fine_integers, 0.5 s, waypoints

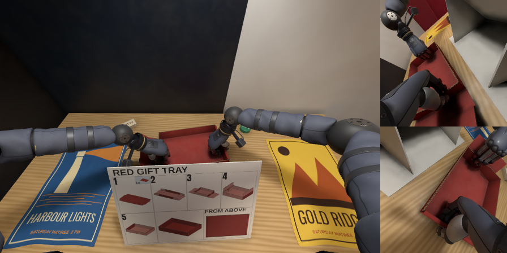R 511 -150 820, 7 -39 -92, -16 90 -40, 16, tips 14 28 123, 20 58 124, 5 60 123, -12 58 121, -27 60 109. L 450 128 837, 0 0 -100, -17 99 0, 0, tips 15 -41 124, 22 -53 125, 4 -53 125, -13 -54 122, -27 -50 109. Base. Head 0 49. Camera 128 0 1440, 66 0 -75, 0 -100 0
51137,-14999,82003,-2695,30297,-6307,1645,1438,2772,12338,2037,5846,12409,461,5989,12332,-1222,5804,12125,-2739,5974,10937,45040,12778,83737,-2685,31274,17,0,1525,-4074,12363,2165,-5334,12515,402,-5350,12548,-1271,-5379,12173,-2725,-4970,10937,0,0,0,-11,8521

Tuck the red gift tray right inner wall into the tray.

51180,-14988,83069,-2703,30392,-5909,3274,1554,2133,12451,2037,6815,12510,461,6860,12543,-1224,6976,12127,-2741,7133,10945,45055,12781,83722,-2729,31275,19,0,1773,-6225,11386,1965,-4341,12118,445,-4645,12183,-1214,-5168,12115,-2734,-5002,10935,-14,0,-1,-11,8550
